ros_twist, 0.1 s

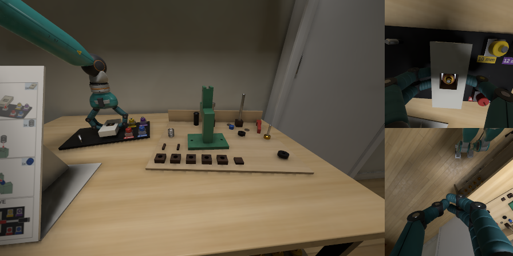R 332 -272 336, 0 1 -100, 0 100 1, 0, tips 0 -7 145, 12 3 146, -12 3 146. L 364 614 31, -1 2 -100, 81 -58 -2, 50, tips 0 34 134, 12 -34 133, -12 -34 133. Base. Head 37 26. Camera 181 55 266, 72 54 -44, 60 -80 0

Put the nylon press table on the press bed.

right_twist: {linear: {x: 0.000, y: 0.000, z: 0.000}, angular: {x: 0.00, y: 0.00, z: 0.00}}
right_gripper: {position: 0.000}
right_thumb: {thumb_x: 0.000, thumb_y: 0.000, thumb_z: 0.000}
right_index: {index_x: 0.000, index_y: 0.000, index_z: 0.000}
right_middle: {middle_x: 0.000, middle_y: 0.000, middle_z: 0.000}
left_twist: {linear: {x: 0.002, y: 0.005, z: -0.001}, angular: {x: 0.00, y: 0.00, z: 0.00}}
left_gripper: {position: 0.035}
left_thumb: {thumb_x: 0.000, thumb_y: 0.000, thumb_z: 0.000}
left_index: {index_x: 0.000, index_y: 0.000, index_z: 0.000}
left_middle: {middle_x: 0.000, middle_y: 0.000, middle_z: 0.000}
cmd_vel: {linear: {x: 0.000, y: 0.000}, angular: {z: 0.00}}
head: {pan: 0.00, tilt: 0.00}
